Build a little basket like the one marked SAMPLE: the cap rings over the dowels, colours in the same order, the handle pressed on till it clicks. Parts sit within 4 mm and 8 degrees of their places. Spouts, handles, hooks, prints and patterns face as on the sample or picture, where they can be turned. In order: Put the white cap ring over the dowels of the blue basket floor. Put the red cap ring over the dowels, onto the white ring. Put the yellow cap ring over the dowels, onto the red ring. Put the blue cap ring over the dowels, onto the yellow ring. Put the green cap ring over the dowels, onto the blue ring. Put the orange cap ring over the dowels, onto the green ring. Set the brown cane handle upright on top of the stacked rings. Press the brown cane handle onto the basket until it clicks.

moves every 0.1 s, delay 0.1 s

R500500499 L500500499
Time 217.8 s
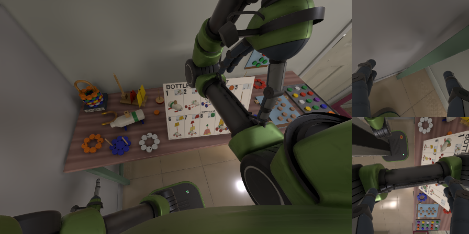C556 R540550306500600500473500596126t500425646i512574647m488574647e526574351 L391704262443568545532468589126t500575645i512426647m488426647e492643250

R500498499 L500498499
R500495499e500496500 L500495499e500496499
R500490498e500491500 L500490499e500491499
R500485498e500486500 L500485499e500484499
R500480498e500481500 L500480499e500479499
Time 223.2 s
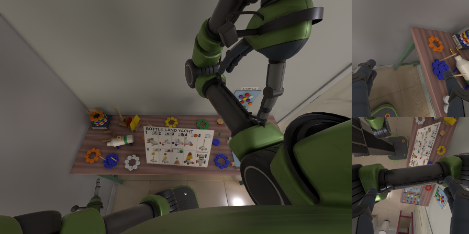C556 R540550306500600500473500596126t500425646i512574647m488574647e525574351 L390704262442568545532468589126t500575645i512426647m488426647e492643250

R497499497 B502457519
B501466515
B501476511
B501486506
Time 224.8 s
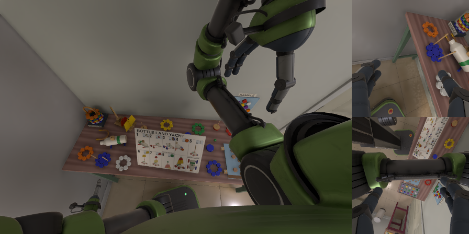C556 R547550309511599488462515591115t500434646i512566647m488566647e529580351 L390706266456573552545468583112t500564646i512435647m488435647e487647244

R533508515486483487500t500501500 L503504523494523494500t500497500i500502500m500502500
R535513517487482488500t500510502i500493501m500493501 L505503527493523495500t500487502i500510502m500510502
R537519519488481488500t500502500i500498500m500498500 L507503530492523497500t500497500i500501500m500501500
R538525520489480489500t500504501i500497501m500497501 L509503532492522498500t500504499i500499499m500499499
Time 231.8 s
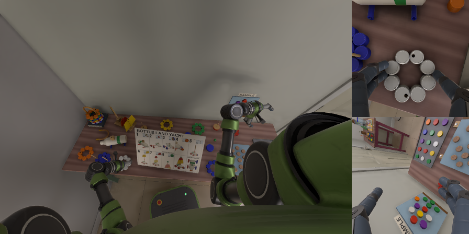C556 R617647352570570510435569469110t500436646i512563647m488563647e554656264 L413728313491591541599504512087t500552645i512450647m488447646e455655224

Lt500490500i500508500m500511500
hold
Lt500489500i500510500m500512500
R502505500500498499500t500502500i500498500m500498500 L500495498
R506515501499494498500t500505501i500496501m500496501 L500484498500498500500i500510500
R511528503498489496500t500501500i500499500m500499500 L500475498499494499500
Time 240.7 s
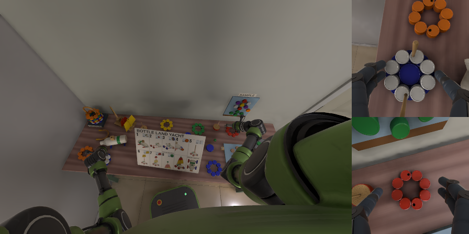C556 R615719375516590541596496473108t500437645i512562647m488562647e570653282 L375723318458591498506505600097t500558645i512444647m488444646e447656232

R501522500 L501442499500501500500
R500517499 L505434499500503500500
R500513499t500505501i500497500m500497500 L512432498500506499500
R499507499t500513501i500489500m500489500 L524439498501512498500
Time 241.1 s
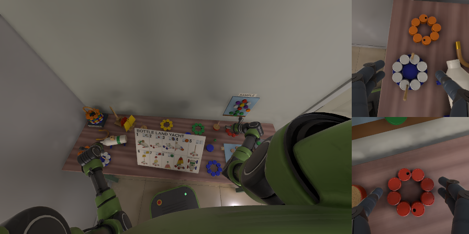C556 R615727375516590541596496473108t500437645i512562647m488562647e571652283 L376705318458591499508505600099t500558645i512443647m488443646e448656230

Rt500512500i500489500m500489500 L535448498502518497500
R500501499t500511500i500489500m500489500 L543460499502522496500
Rt500501500i500501500m500499500 L547468499503524497500
Rt500503500i500498500m500496500 L548474499503524497500
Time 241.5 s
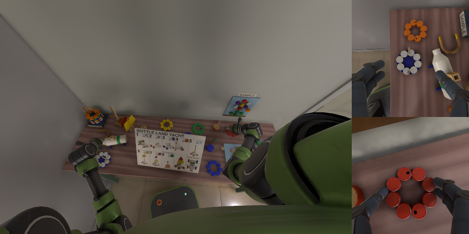C556 R616728375516590541596496473086t500448646i512550647m488553647e571652284 L387689318461592508527502596099t500558645i512443647m488443646e452656226

Rt500507500i500495500m500493500 L549477499504525498500
Rt500510500i500492500m500491501 L548479499504525499500
L548481499505525500500
Rt500511500i500491500m500489501 L548482498505524501500
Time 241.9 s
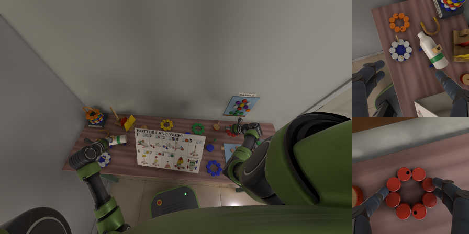C556 R616728375516590541596496473085t500449645i512550647m488553646e571652284 L403682318467592522552498585099t500559645i512443647m488443646e455655219

Rm500489500 L547483497506524501500
L546484496507524502500
L545485496508523502500
L542486495509522503500
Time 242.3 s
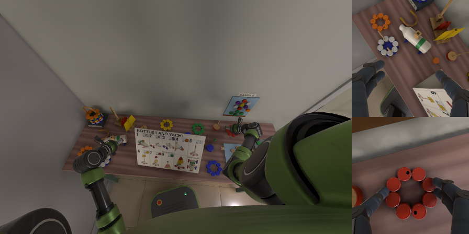C556 R616728375516590541596495473084t500450645i512550647m488552646e571652284 L418676318473589536573495568099t500559645i512443647m488443646e457653211

L539487495509521503500
L532489495508517503500
L524492496507513502500
L514495497
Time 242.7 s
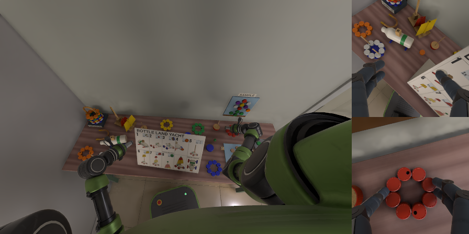C556 R616728375516590541596495473084t500450645i512550647m488552646e571652284 L430672317479584550586492550099t500559645i512443647m488443646e459651204

hold
hold
hold
hold
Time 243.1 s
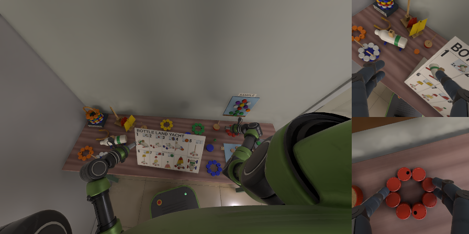C556 R616728375516590541596495473084t500450645i512550647m488552646e571652284 L433671317481583553588491546099t500559645i512443647m488443646e459650202

hold
hold
hold
L500500500
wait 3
R498489498
R496476496500499501500
R490458492
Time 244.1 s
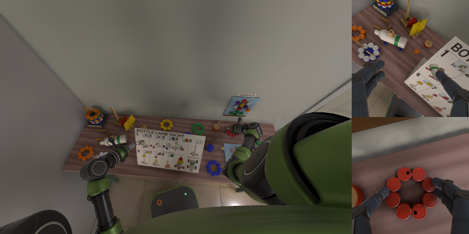C556 R615725375516590541596496473084t500450645i512550647m488552646e570652283 L433671317481583553588491546099t500559645i512443647m488443646e459650202

R482448487500498501500
R471442484500497500500
R462441484499496500500
R455444486499495500500
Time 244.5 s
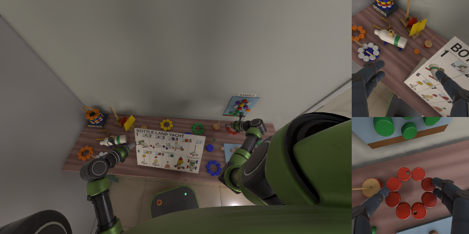C556 R608708371514590542597496476084t500450645i512550647m488552646e564655276 L433671317481583553588491546099t500559645i512443647m488443646e459650202

R450447488499495501500 L499500499500501500500
R446451492500494501500
R443454494500495501500
R441456497501494501500
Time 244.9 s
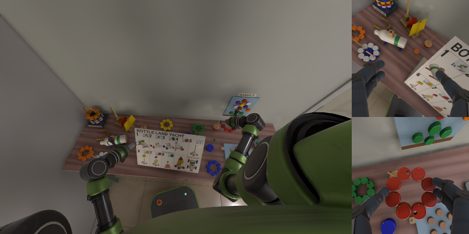C556 R591692368511590542598496482084t500450645i512550647m488552646e558656269 L433671317481583553589491545099t500559645i512443647m488443646e459650203

R440458498500495501500
R439459500501494501500
R438461500501495500500
R438461501501494500500
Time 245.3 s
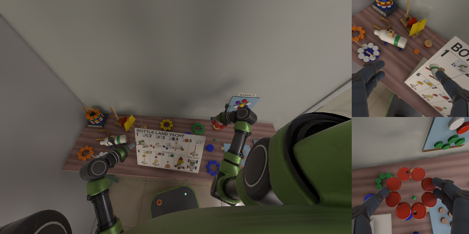C556 R572679368509590543599496487084t500450645i512550647m488552646e555656266 L433671317481583553589491545099t500559645i512443647m488443646e459650203

R438462501501495500500
R438462501501494501500
R438462502501495501500
R439463502501495501500
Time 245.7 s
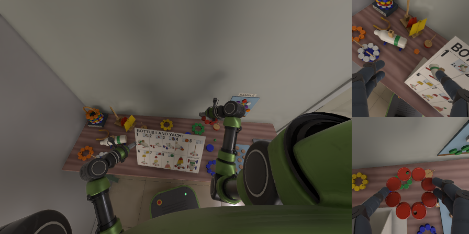C556 R552667369506590544600496493084t500450645i512550647m488552646e554656268 L433671317481583553589491545099t500559645i512443647m488443646e459650203

R442465502501495500500
R451471501501496500500
R463477500501497500500
R478486499
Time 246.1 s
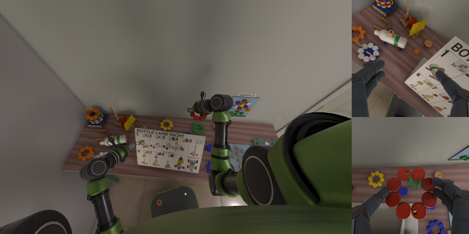C556 R535657370505589545600496497084t500450645i512550647m488552646e553656274 L433671317481583553589491545099t500559645i512443647m488443646e459650203

hold
R497497499500499501500
hold
R500500499
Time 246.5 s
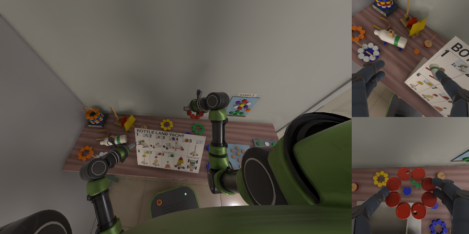C556 R532655370504589545600496499084t500450645i512550647m488552646e553655275 L433671317481583553589491545099t500559645i512443647m488443646e459650203

hold
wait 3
R501500498
hold
hold
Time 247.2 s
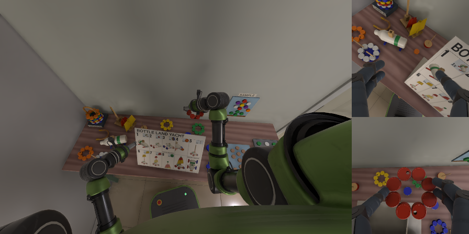C556 R532655370504589545600497499084t500450645i512550647m488552646e553655275 L433671317481583553589491545099t500559645i512443647m488443646e459650203

hold
hold
B501504497
B504512491
B507522483
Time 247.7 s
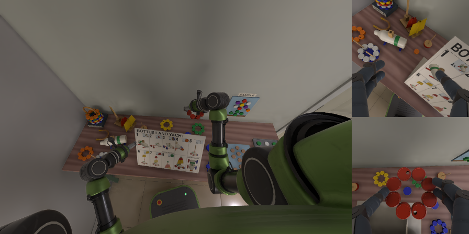C556 R532656370503589545600497499084t500450645i512550647m488552646e551655275 L433671317481583553589492545099t500559645i512443647m488443646e458650203

B510530476
B513538470
B516546464
B518553459
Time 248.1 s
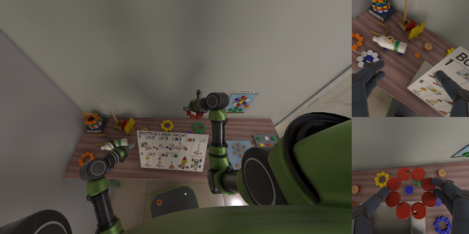C556 R531655370504589545600497499084t500450645i512550647m488552646e552655275 L432671317481583553589491545099t500559645i512443647m488443646e459651203

B520557454
B522561451
B524565448
B524568446
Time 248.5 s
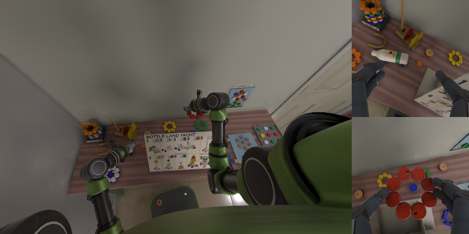C556 R532655370503589545600497499084t500450645i512550647m488552646e552655275 L433671317481583553589491545099t500559645i512443647m488443646e459651203

B525569444
L499500499 B525569444
B525568446
B523566448
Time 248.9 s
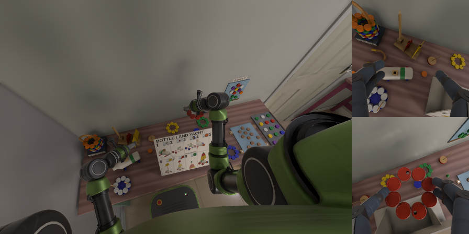C556 R532655370504589545600497499084t500450645i512550647m488552646e556655276 L433671317481583553589491545099t500559645i512443647m488443646e464651202

B522562450
B521558454
B519552458
B516546464
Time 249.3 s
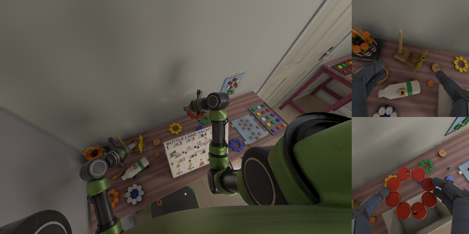C556 R532655370504589545600496499084t500450645i512550647m488552646e553655275 L434672317481583553589491545099t500559645i512443647m488443646e460650203

B513539469
B510531476
B507522482
B504513489
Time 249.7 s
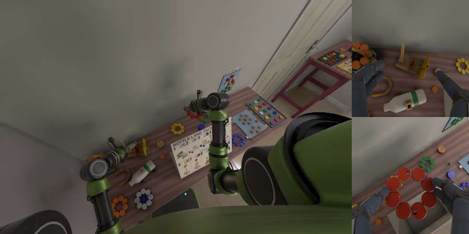C556 R533655370504589545600496499084t500450645i512550647m488552646e554655274 L434672317482583553589491545099t500559645i512443647m488443646e461650202

hold
hold
hold
hold
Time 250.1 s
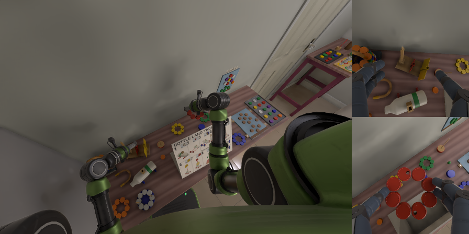C556 R532656370504589545600497499084t500450645i512550647m488552646e552655274 L433671317481583553589491545099t500559645i512443647m488443646e459650202

hold
hold
R489499492499497501500
R479499485498493502500
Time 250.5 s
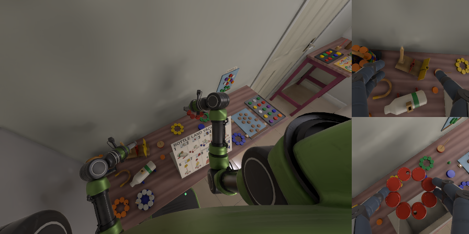C556 R532656370503589545600497499084t500450645i512550647m488552646e553655274 L433671317481583553589491545099t500559645i512443647m488443646e460650203

R465498476497489504500
R454498470497485505500
R446498465497482506500
R442498462497481506500
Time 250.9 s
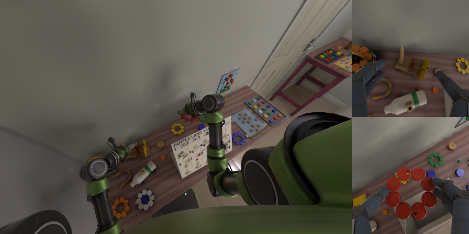C556 R518655361493591542599501514084t500450645i512550647m488552646e552656272 L433671317481583553589491545099t500559645i512443647m488443646e459650202

R441498460497480506500
R442498459497479506500
R444498458498478506500
R446499456498477505500
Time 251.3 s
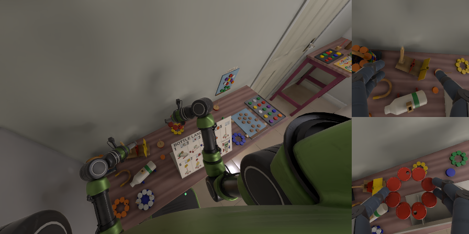C556 R502655350481591537594507532084t500450645i512550647m488552646e551656269 L433671317481583553589491545099t500559645i512443647m488443646e460650203

R449500454500476504500
R453502452501475503500
R460506451503475502500
R467510450503476502500
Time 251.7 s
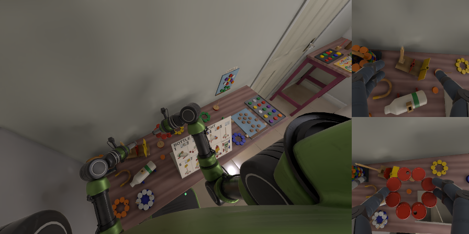C556 R483656334467590529580510559084t500450645i512550647m488552646e551656266 L433671317481583553589491545099t500559645i512443647m488443646e459650203

R474515450505476501500
R480520450505476500500
R485524450506476499500
R489527450506476498500
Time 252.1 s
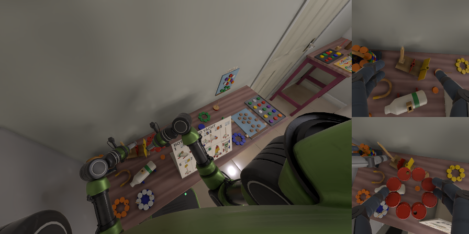C556 R475661318460588525562506578084t500450645i512550647m488552646e556656260 L433671317481583553589491545099t500559645i512443647m488443646e459650203

R492529452505476498500
R495531454504476497500
R497531457503476497500
R500532459503476497500
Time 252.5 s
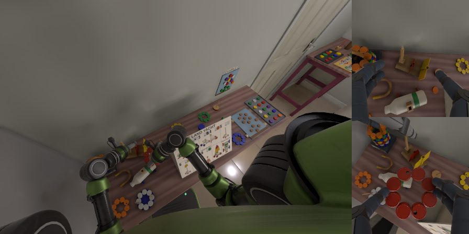C556 R473671303457588519539499592084t500450645i512550647m488552646e562656255 L433671317481583553589491545099t500559645i512443647m488443646e459650203

R502532461502476497500
R503532462502475498500
R504532463502475498500
R505531464501475498500
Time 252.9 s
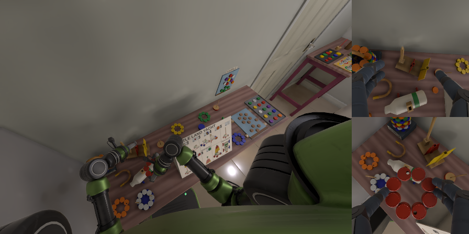C556 R473682290456589509513496599084t500450645i512550647m488552646e567655253 L433671317481583553589491545099t500559645i512443647m488443646e459650203

R506530465501476498500
R506530467500476499500
R506529468500476499500
R506527471500477500500
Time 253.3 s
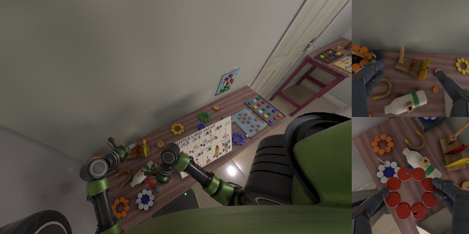C556 R475691279456590498486495599084t500450645i512550647m488552646e569654253 L433671317481583553589491545099t500559645i512443647m488443646e459650203

R505523476500481500500
R504517482500486500500
R502510488500491500500
hold
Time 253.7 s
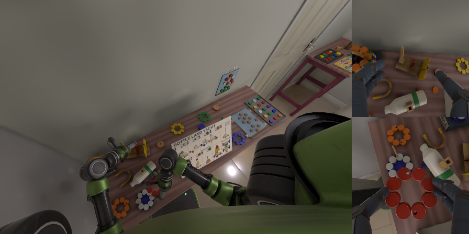C556 R476698272457590490468495595084t500450645i512550647m488552646e570654253 L433671317481583553589491545099t500559645i512443647m488443646e459650203

hold
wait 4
R501500501
hold
hold
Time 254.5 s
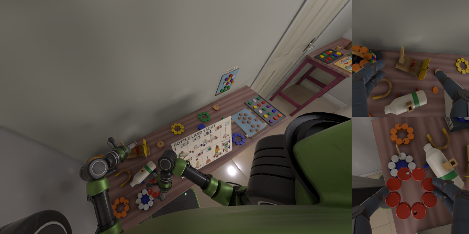C556 R476698272457590490466495594084t500450645i512550647m488552646e570654254 L433671317481583553589491545099t500559645i512443647m488443646e459650203

hold
hold
R491499493
R481498486
R468498476500500501500
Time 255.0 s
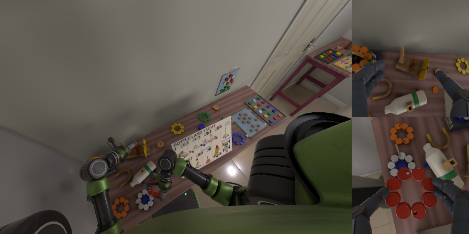C556 R475698271457590490466495594084t500450645i512550647m488552646e569655255 L433671317481583553589491545099t500559645i512443647m488443646e459650203

R461498471499501501500
R460499470
R465501473
R474504480
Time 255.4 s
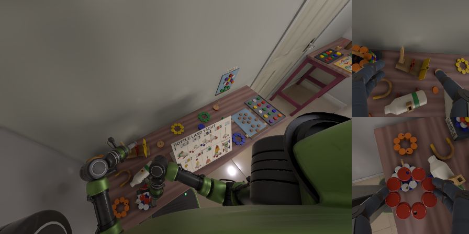C556 R464698263457590490467495594084t500450645i512550647m488552646e563656260 L433671317481583553589491545099t500559645i512443647m488443646e459650203

R483509486
R491512492
R496514496
R499515498
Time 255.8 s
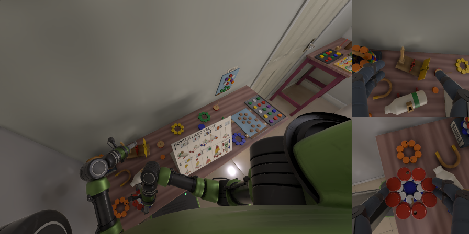C556 R458701259457589489467495594084t500450645i512550647m488552646e560656261 L433671317481583553589491545099t500559645i512443647m488443646e460650203

R500515499
R501518499
R501521500
R501527500
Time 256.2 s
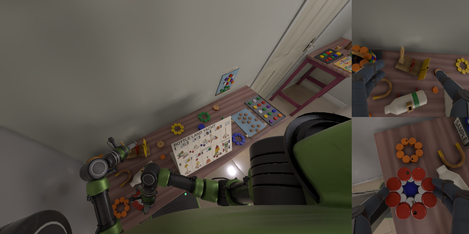C556 R457706258457589489467495594084t500450645i512550647m488552646e560656261 L433671317481583553589491545099t500559645i512443647m488443646e460650203

R501530500
R500532500
R501531500
R501525499
